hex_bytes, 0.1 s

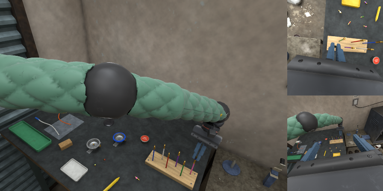R -15 167 31, 44 34 83, 89 -5 -45, 110. L 258 582 443, -32 86 -39, -79 -1 62, 7. Camera 727, 3 54 84, 100 -6 0

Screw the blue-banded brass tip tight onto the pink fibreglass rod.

8008008018008008000007FB8017FB69B7FAA73FFF
